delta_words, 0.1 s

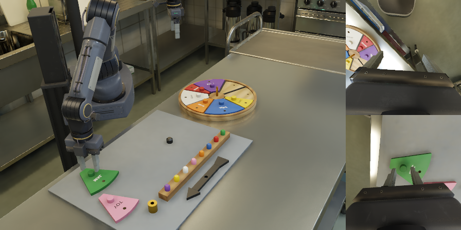R -320 767 952, 0 100 0, 97 0 -23, 39. L -23 588 1730, 0 100 0, -17 0 99, 110. Base. Camera 1666, -3 52 85, 100 6 0

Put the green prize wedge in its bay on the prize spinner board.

R down 12 L right 0 tipaway 0 B500500500
